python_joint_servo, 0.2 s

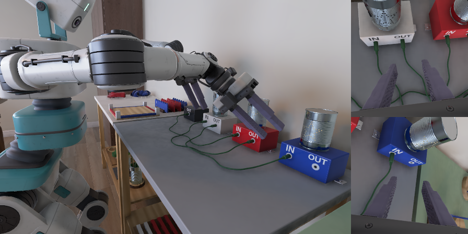R joints 96 48 -95 88 -134 80 -158, 669 -397 132, 60 -45 -66, 14 -76 64, 50. L joints 112 0 -107 68 -87 68 -99, 610 -54 135, 46 -8 -89, 17 -97 17, 50. Torso joints 252. Base. Camera 261 -803 295, 29 92 -25, 95 -30 2
right.servo_j([1.680, 0.839, -1.649, 1.538, -2.334, 1.397, -2.753])
right.gripper.move(0.050)
left.servo_j([1.953, 0.008, -1.865, 1.185, -1.516, 1.189, -1.730])
left.gripper.move(0.050)
torso.move(0.252)
base.move(0.000, 0.000, 0.000)

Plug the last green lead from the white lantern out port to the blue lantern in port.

right.servo_j([1.697, 0.873, -1.644, 1.588, -2.323, 1.426, -2.756])
left.servo_j([1.974, 0.012, -1.854, 1.225, -1.508, 1.208, -1.699])
